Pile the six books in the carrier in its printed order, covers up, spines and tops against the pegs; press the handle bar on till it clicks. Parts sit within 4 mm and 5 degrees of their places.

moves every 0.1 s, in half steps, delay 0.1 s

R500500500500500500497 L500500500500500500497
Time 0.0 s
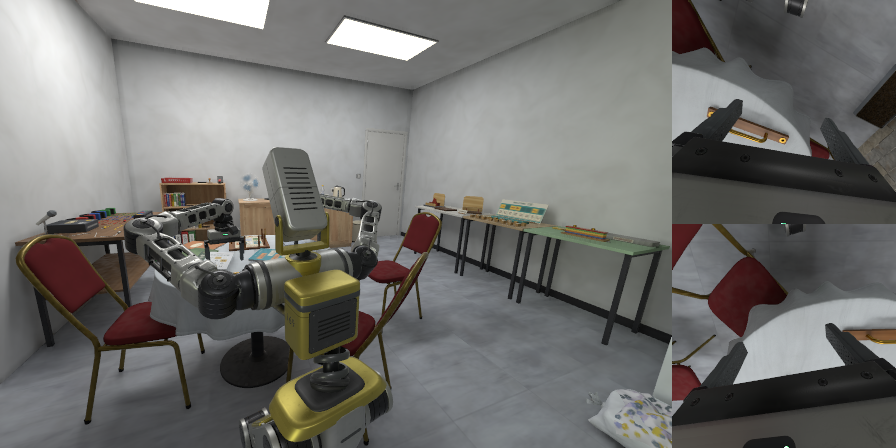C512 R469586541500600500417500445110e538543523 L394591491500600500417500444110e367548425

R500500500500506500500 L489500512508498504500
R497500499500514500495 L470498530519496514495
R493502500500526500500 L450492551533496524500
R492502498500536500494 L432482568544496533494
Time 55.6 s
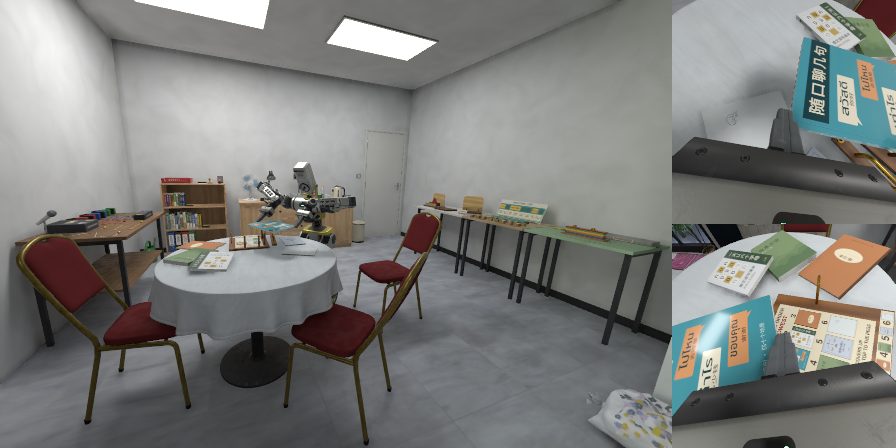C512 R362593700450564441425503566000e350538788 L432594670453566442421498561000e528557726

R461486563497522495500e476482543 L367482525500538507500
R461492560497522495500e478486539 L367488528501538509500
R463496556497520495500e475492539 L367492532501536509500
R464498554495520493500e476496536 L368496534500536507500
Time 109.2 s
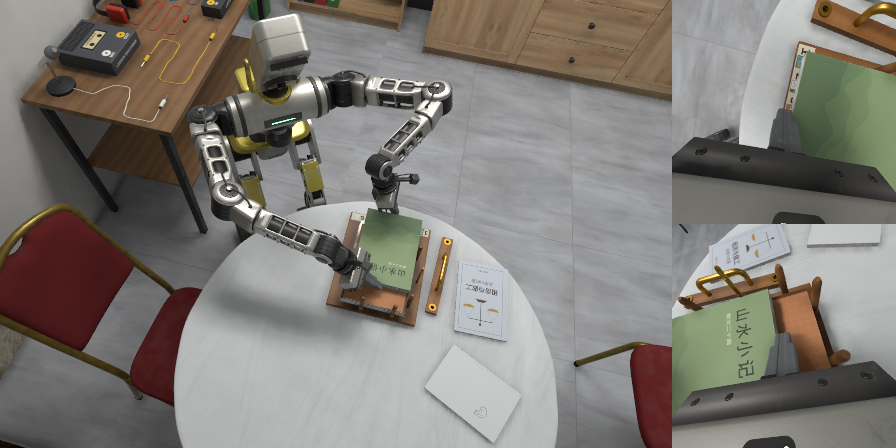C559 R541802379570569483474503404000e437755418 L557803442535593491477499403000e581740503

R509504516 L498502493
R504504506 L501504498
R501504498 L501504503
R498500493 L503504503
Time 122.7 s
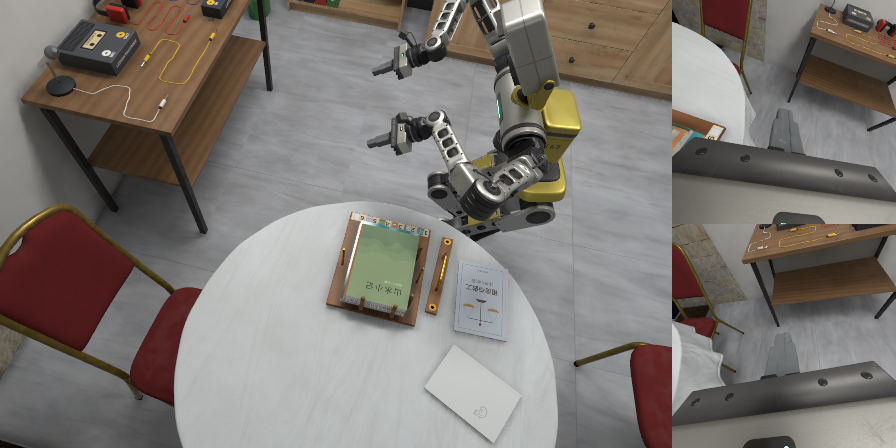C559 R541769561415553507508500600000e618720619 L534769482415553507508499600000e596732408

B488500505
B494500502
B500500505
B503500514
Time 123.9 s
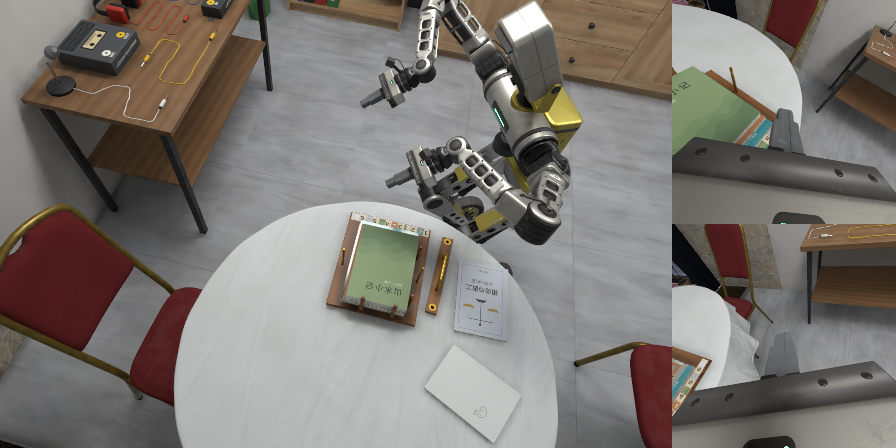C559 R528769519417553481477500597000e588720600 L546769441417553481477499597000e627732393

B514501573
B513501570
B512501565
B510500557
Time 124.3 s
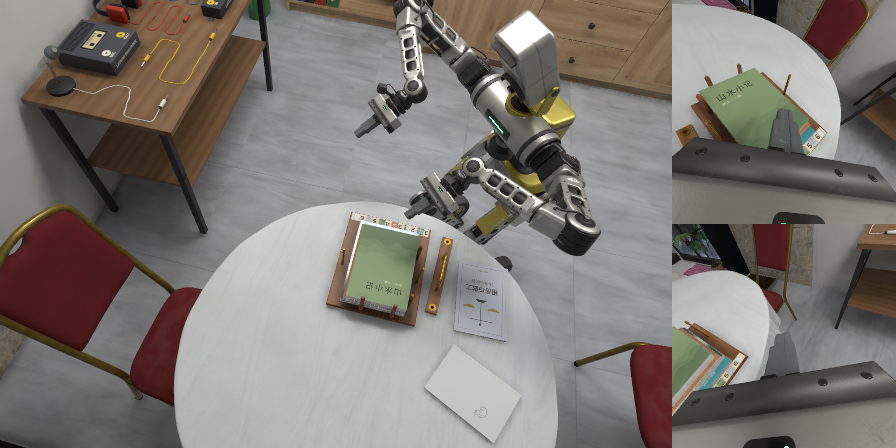C559 R523769487424553463456500590000e564720580 L559769416424553463456499590000e649732386

B508500547
B507500537
B505500525
R499500502 L497500501 B502500513
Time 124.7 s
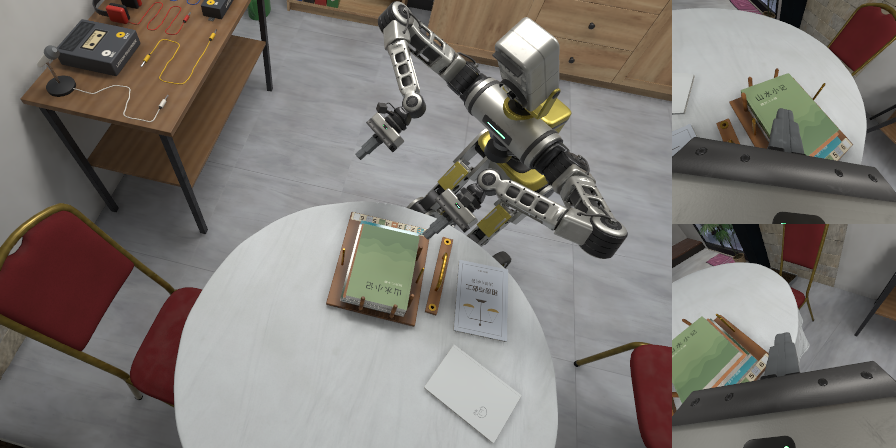C559 R524769468429553453444500583000e551720563 L569769402429553453444499583000e664732384

R499500504
L499500502
hold
hold
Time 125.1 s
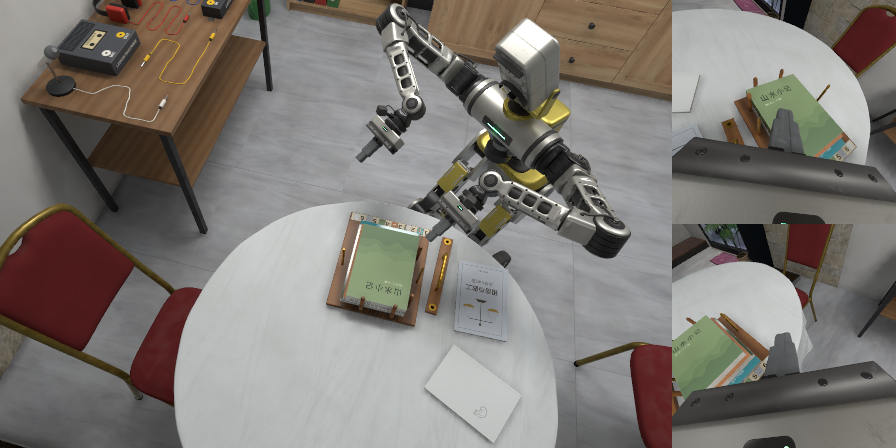C559 R525769466430553452443500582000e549720561 L570769401430553452443499582000e666732384

hold
B501500504
B502500516
B504500531
R501500498 L503500499 B506500546
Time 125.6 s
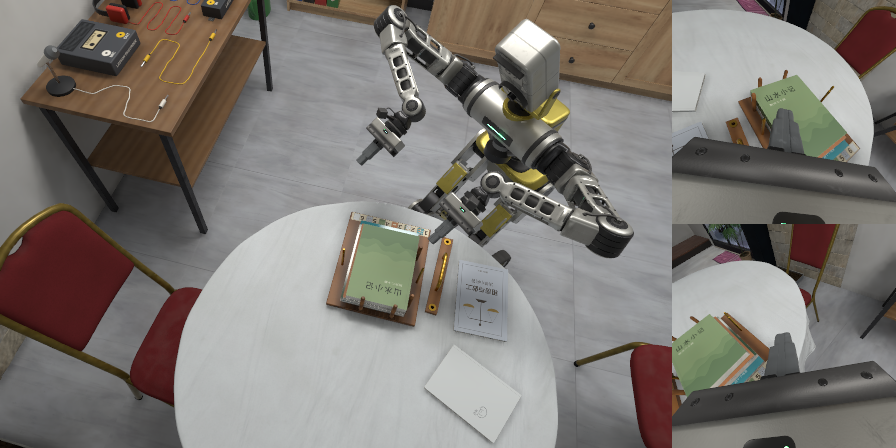C559 R525769462432553450440500580000e548720559 L573769398432553450441500580000e668732385

R501500496 B508500557
L501500498 B509501565
L501500498 B509501569
B509501569
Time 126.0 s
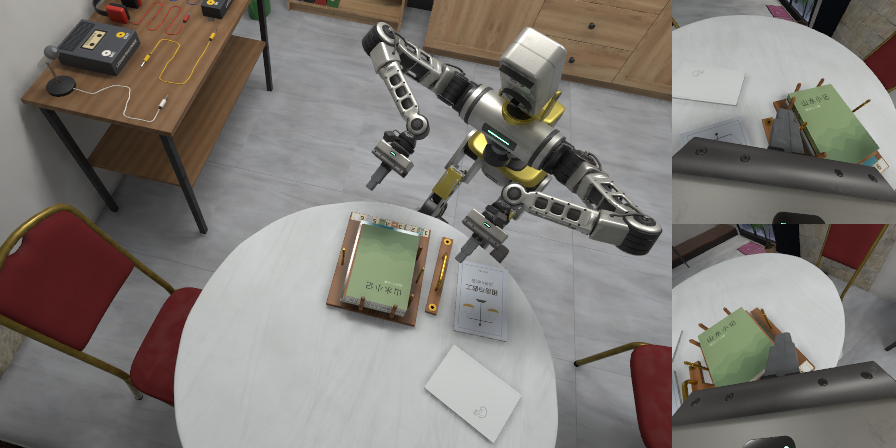C559 R533769437442553438427500568000e538720538 L591769383442553438427499568000e686732387

B508500566
B507500559
B506500549
B505500535
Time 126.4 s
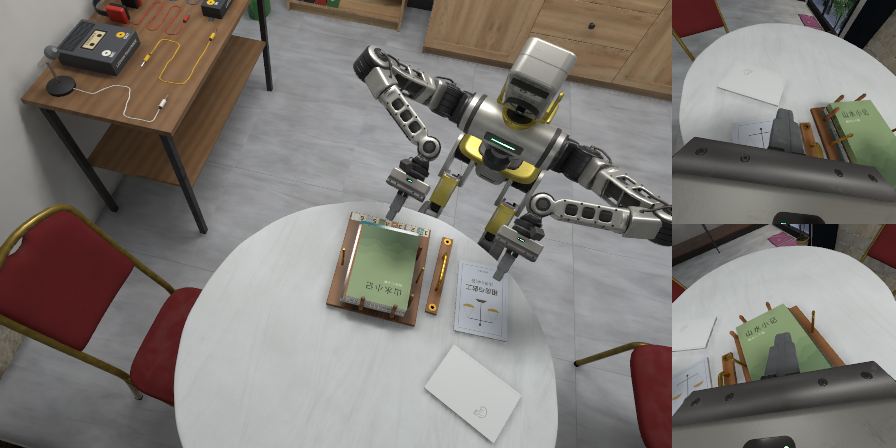C559 R546769413455553428415500553000e531720512 L614769371455553428415499553000e707732394

B503500520
R497500501 L497500501
R497500503 L497500501
hold
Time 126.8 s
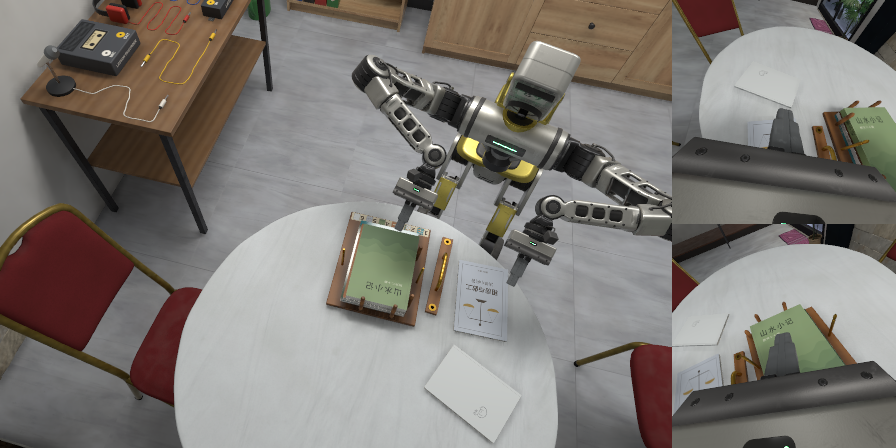C559 R550769407459553426413500549000e530720502 L620769369458553426413499549000e714732397

hold
hold
R511490489505498498500 L505490498505498498500
R526482478515494495500 L512482496512496496500
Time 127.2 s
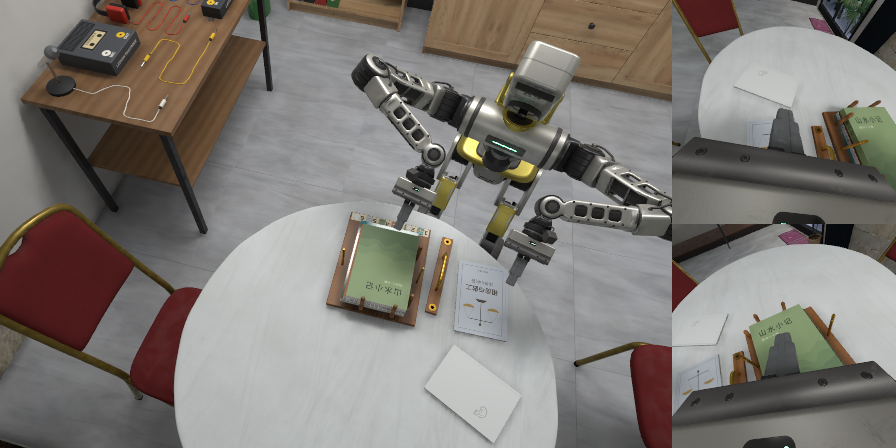C559 R550769407459553426413500548000e530720503 L620769369459553426413499548000e713732397

R548488458526490488500 L523486491521490495500
R568500445534486483500 L533498487529486492500
R581514434541484482500 L538512485534486489500
R584526431544482480500e556500397 L540526485537486488500
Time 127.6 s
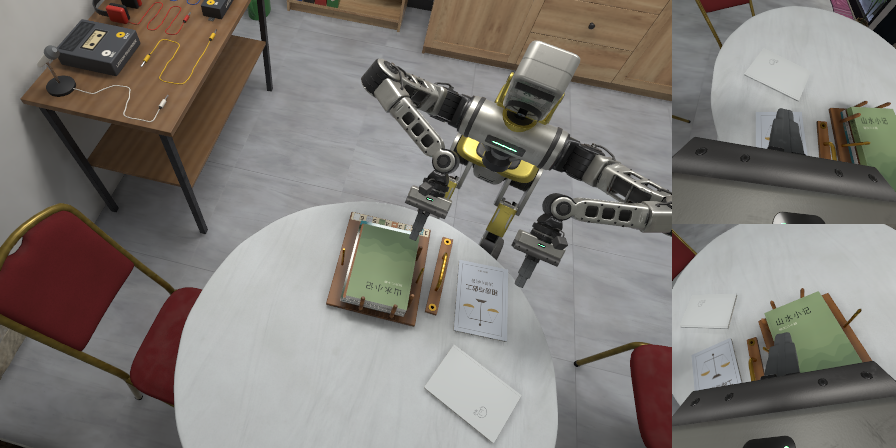C559 R562767397471572437409498541000e536715493 L625767367467568434409496541000e715730398

R583542433542482480500 L537540486537484488500
R579552438539484481500 L535552488534484489500
R573566444537484482500 L534566489530486490500
R564576450534486485500 L531576491527488491500e503522493
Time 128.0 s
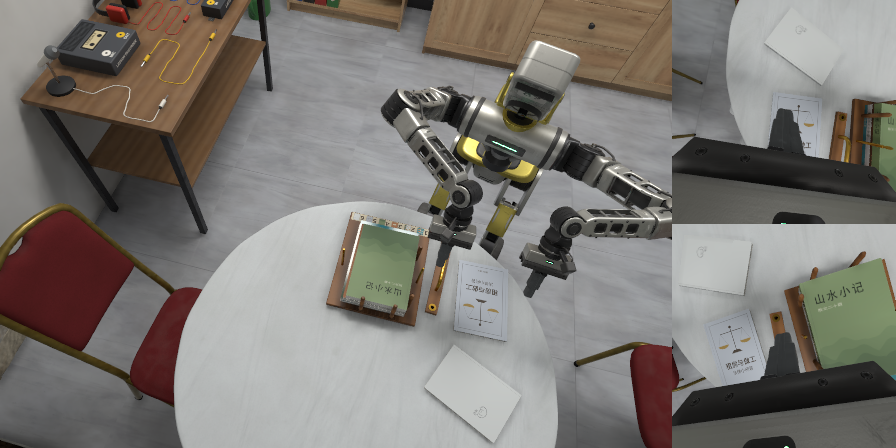C559 R580777383489591461404501528000e549720470 L633777364480585452404494529000e716733398

R552588460527490487500 L524588492524490494500e499524491
R541594466519492488500 L519594494519492494500e495528490
R526592478513494494500 L514594497512494496500
R516584487508496497500 L507586498505498498500
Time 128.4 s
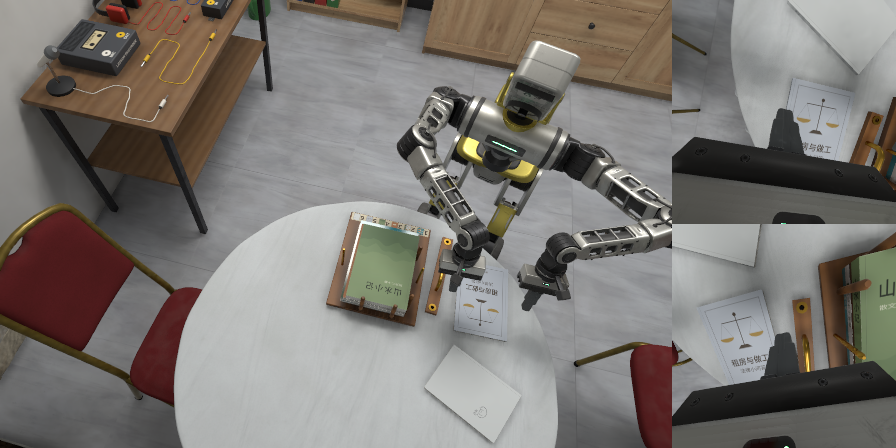C559 R591797375501598479402505521000e561735453 L639797362487593466402495521000e716738396

R507564494 L503564499503500499500
R501544498500500500500 L500540500
R500520500 L500520500
hold
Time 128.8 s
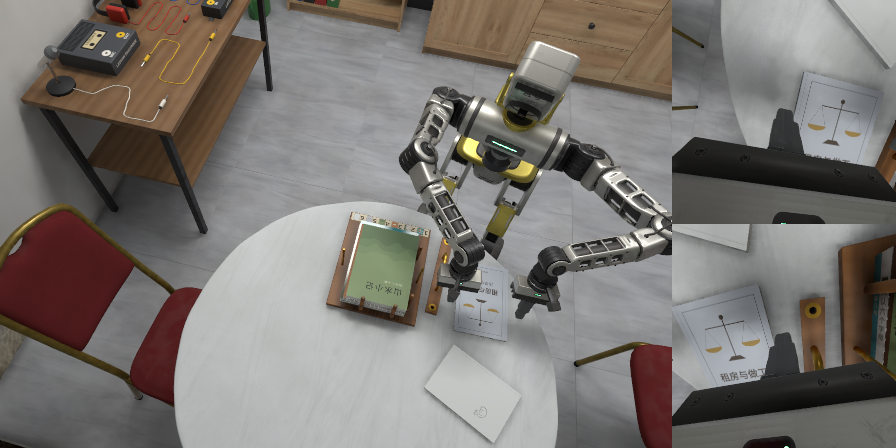C559 R593810374502598482402505520000e563744449 L639809362488594467402495520000e715744394

R498498499
hold
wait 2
R505516498 L496514500
R508530497 L491528501
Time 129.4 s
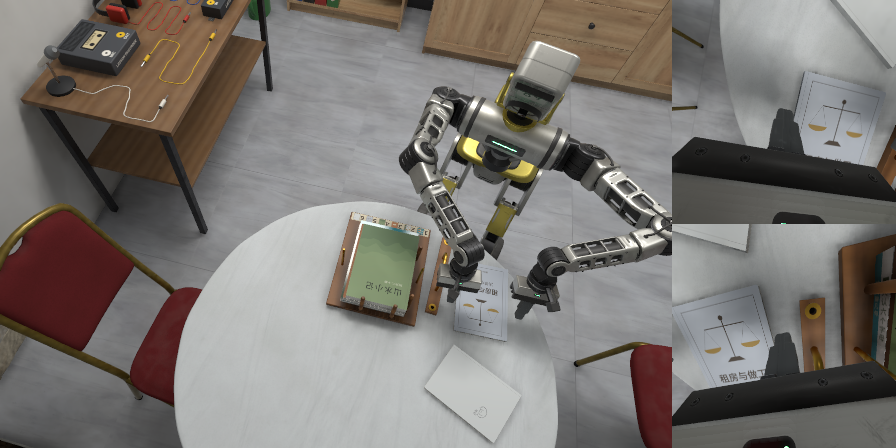C559 R592810374502598482402505520000e563744449 L639809362488594467402495520000e715744394

R508536497 L493534502
R505530498 L495530502
R509518499 L493518502
R513506499 L489506502
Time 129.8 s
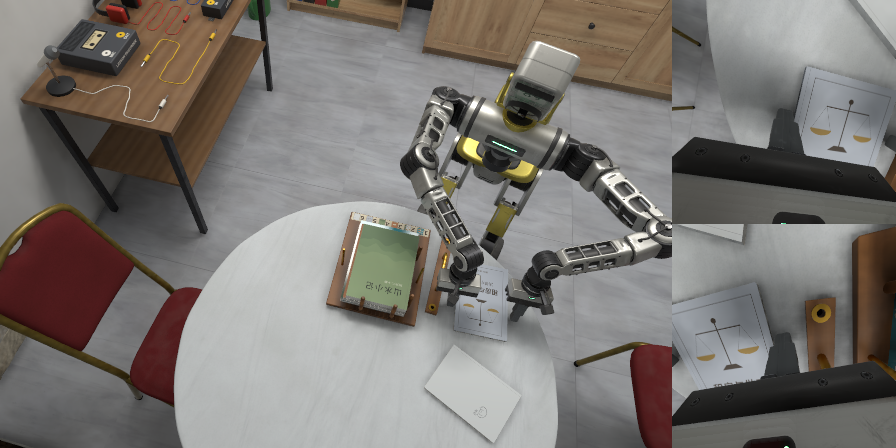C559 R594816373502598482402505520000e565748448 L638816362488594467402495520000e713747393

R518502498 L485500505
R518502498 L485500505
R514502497501500498500 L488500504
L488500504501500503500
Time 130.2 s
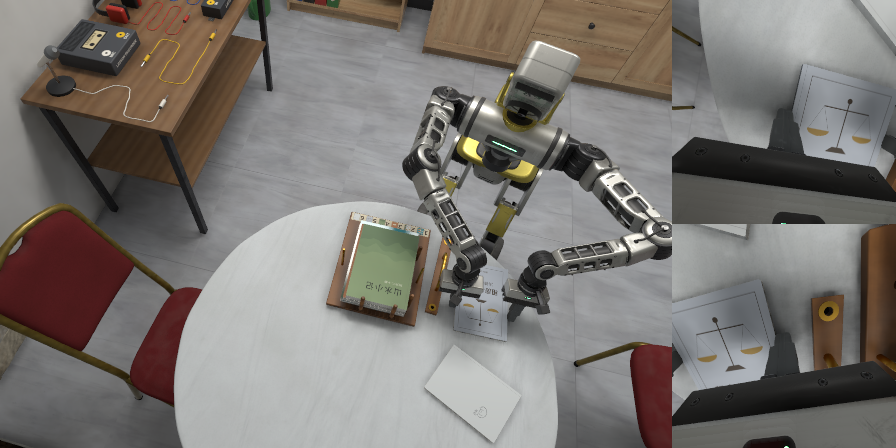C559 R596817373500598482402504521000e566748447 L636816363489594467402496520000e711747392

hold
hold
hold
R513486499 L488484504e497488501
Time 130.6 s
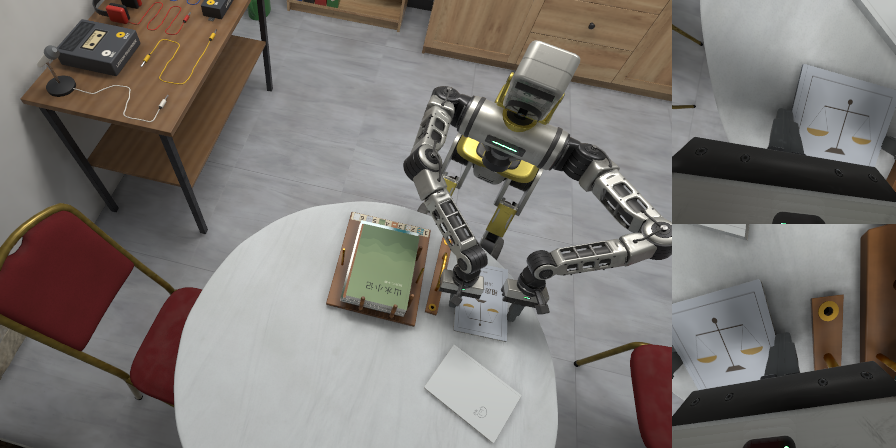C559 R596817373500598482402504521000e567748447 L636816363490594467402496519000e711747392

R511466498 L485466505e497480503
R506442500 L481442506e496472505
R499428504 L474426507e494472504
R486416508 L462414511e481466504
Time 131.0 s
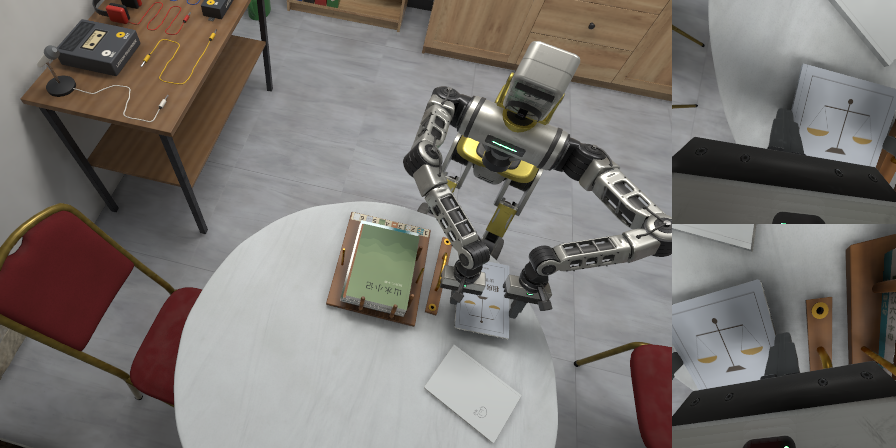C559 R594808373500598482402503521000e566745448 L635808363490594467402497519000e710743392

R473414509 L449412515
R460420515500500496500 L436416516500504504500
R451426518 L425424518
R440436518 L417434522
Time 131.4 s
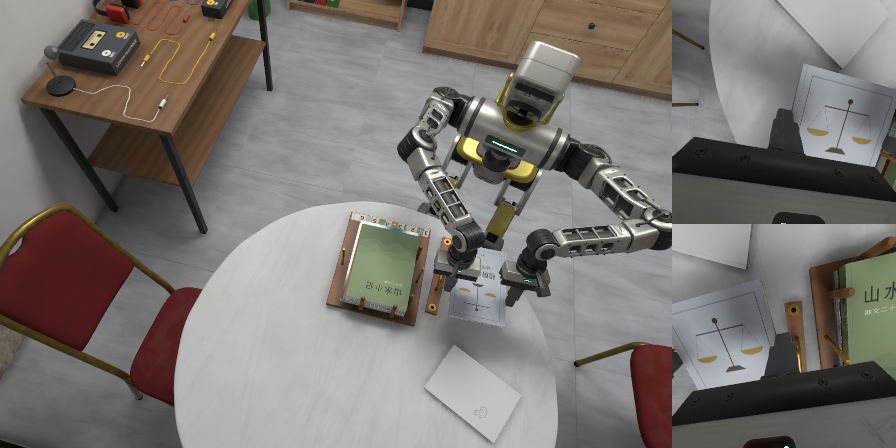C559 R585791376499598482402503522000e561736453 L625791365490594467402496520000e704736393

R433446519500500496500 L409444525
R428454522 L405452526500504504500
R425462523 L400460526
R422470524500500496500 L398468527e409482519
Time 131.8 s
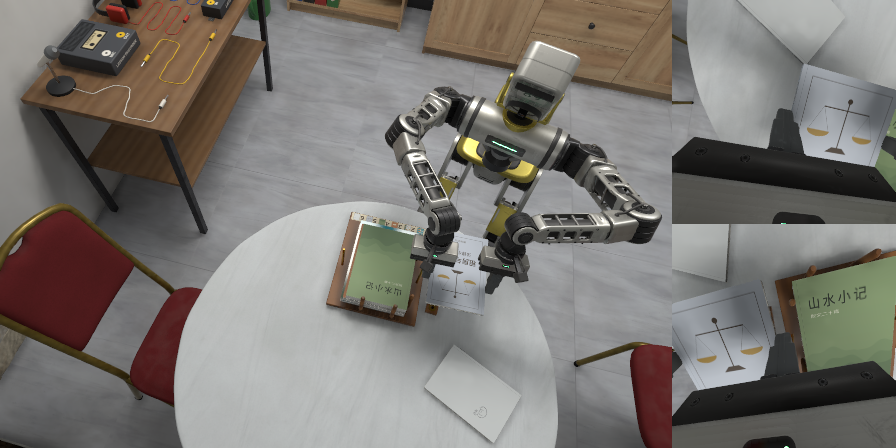C559 R567781380499598482403503522000e553731460 L607780369490594468402497521000e687730394

R419478522 L397476529500504504500e407486525
R419486522 L394484530
R418494524500500496500 L394492530
R418502524 L394500530
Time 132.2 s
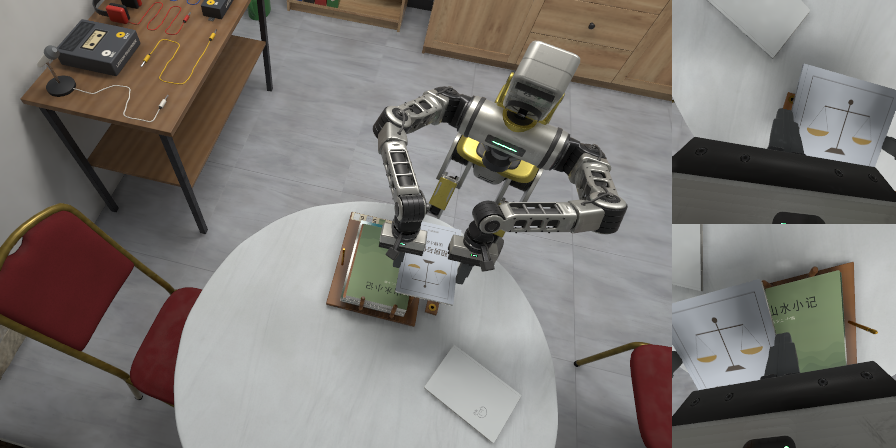C559 R547777386500598482403504523000e544731466 L587776374490594468402497521000e667728398

R421510523499500497500 L397510529500504504500
R431522519e479512516 L408520527
R447530514 L424528525
R471530508 L449530517
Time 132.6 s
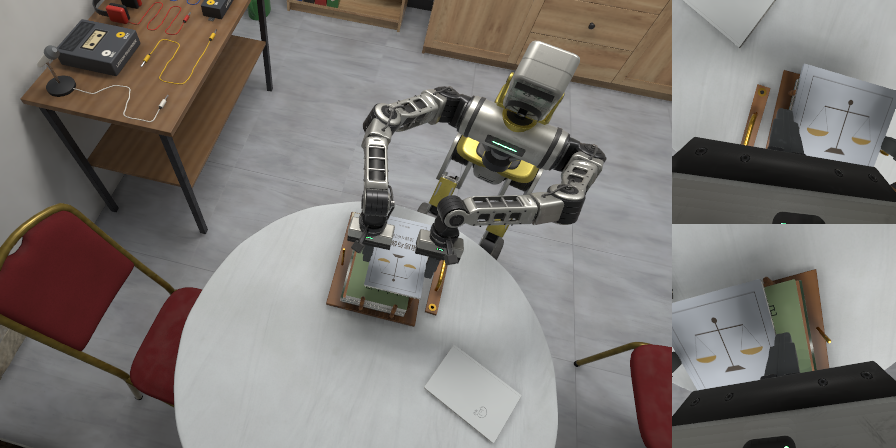C559 R528781391499598482403504524000e538734471 L568780379490594468403497522000e647732407

R490526503500500496500 L468528511
R505514498 L482516508
hold
hold
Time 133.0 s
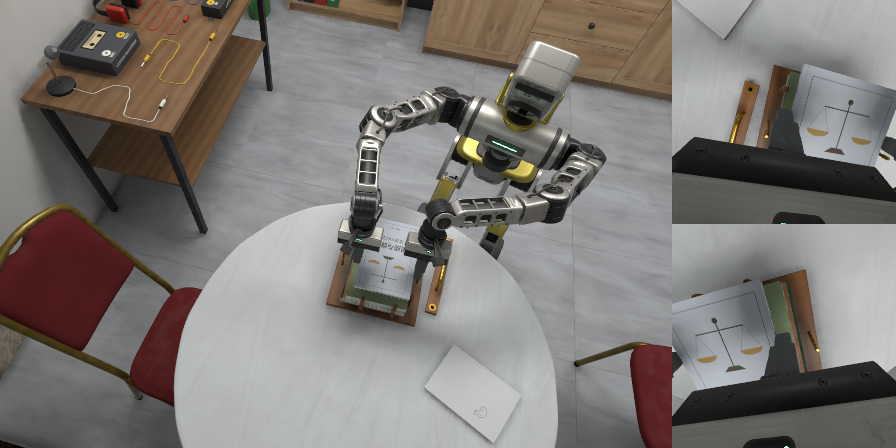C559 R524785392499598482403504525000e536737473 L564785380490594468403497522000e641737410

hold
hold
R515514499501498496500 L491514507502502505500
R515530499 L492530510
R514546497501498496500 L493544508
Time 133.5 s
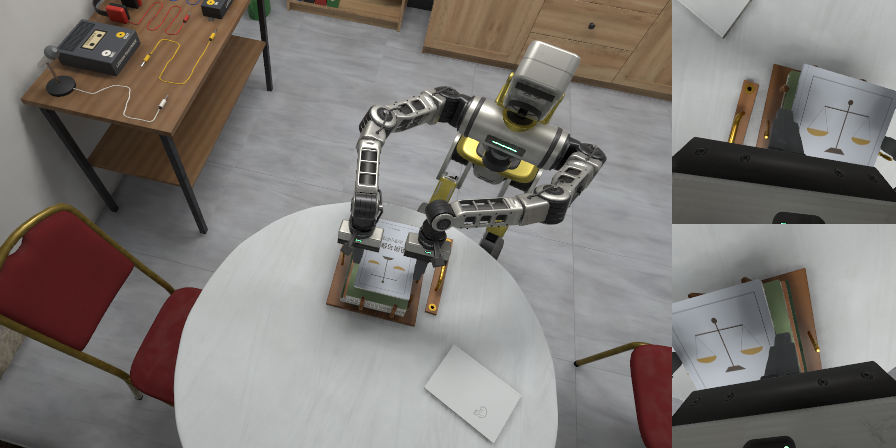C559 R524788392499599483403503525000e536737473 L564787380489594468403496522000e641737410

R514550497 L491550507
R514544497 L492546505503502503500
R515532495500498496500 L490534503
R514520490 L491518501
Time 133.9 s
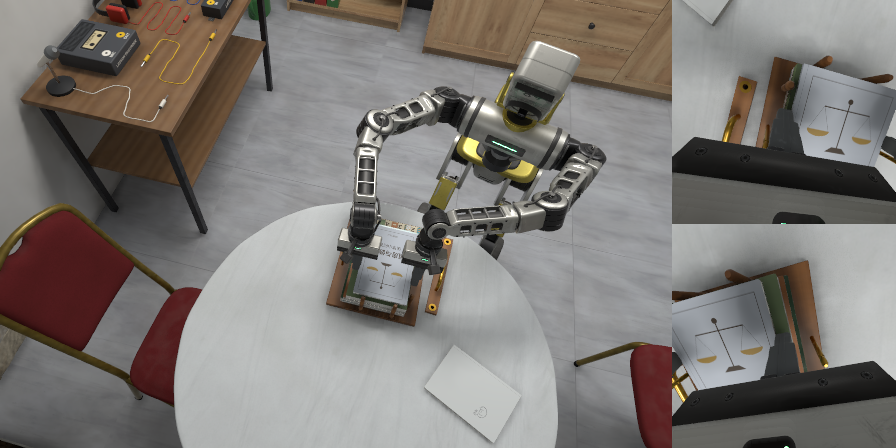C559 R524797392499599484403503525000e534741473 L564797380489594469403496523000e641741408

R516512487 L492510499500502504500
R515506489 L491504501
R513504494 L492504503
R508502497 L493502502
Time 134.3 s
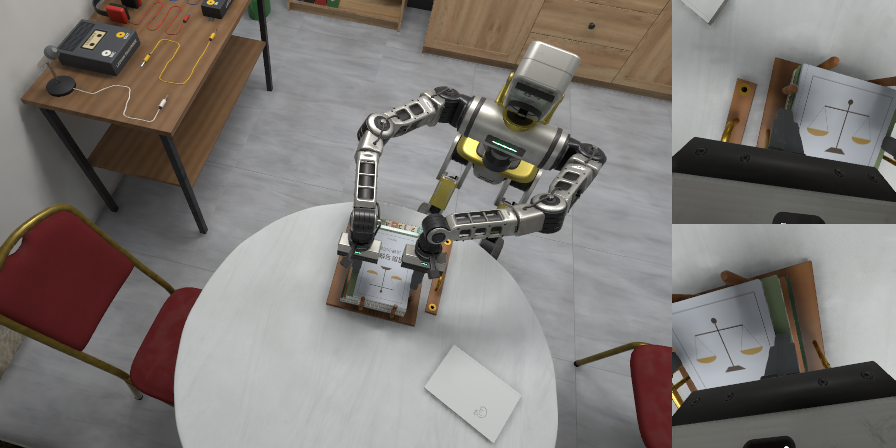C559 R524800391499599484403503525000e535743471 L564800379489594469403496523000e641743407

R503502497 L498500499
R503500497 L503498497
R503498497 L510496497
L510496497
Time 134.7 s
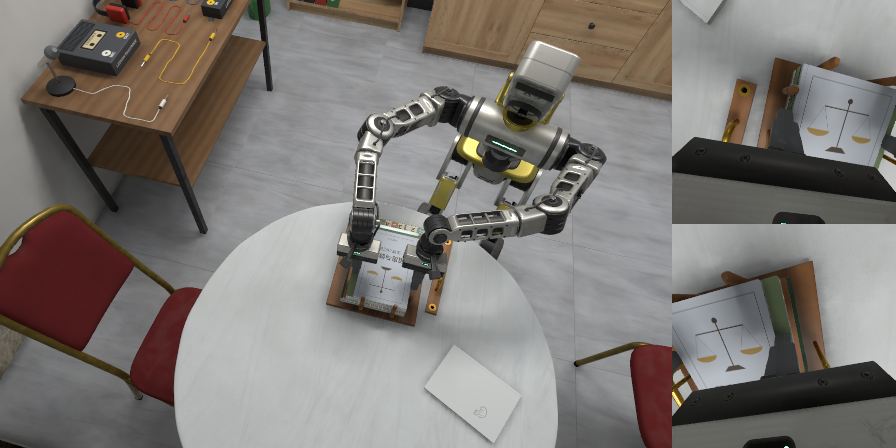C559 R524800391500599483403504524000e535744471 L565800379488594469403495524000e643743406

R503498499 L505496498
R503498499
hold
hold
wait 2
